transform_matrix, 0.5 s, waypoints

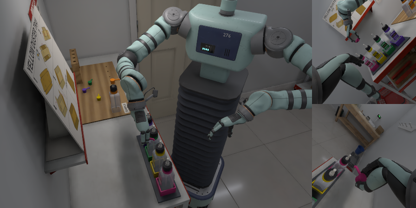R 577 -90 248, 0 0 -100, 75 66 0, 15, tips 13 23 104, 17 52 106, 3 49 106. L 388 146 203, 23 -14 -96, -69 67 -26, 81, tips 13 10 103, 18 -89 104, 3 -90 105. Base. Camera 1042 192 879, -68 -34 -65, -46 89 1
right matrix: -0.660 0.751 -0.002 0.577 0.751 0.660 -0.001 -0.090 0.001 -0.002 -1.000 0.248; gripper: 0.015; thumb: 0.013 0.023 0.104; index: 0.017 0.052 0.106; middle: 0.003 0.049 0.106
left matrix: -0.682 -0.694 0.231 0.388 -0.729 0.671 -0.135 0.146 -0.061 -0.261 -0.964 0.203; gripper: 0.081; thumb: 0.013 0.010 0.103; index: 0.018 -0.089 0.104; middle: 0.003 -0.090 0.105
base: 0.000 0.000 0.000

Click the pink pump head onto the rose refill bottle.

right matrix: -0.869 0.495 -0.001 0.588 0.495 0.869 0.008 0.008 0.004 0.007 -1.000 0.247; gripper: 0.000; thumb: 0.014 0.034 0.101; index: 0.017 0.044 0.103; middle: 0.003 0.046 0.104
left matrix: -0.466 -0.756 0.459 0.434 -0.884 0.425 -0.196 0.091 -0.047 -0.497 -0.866 0.221
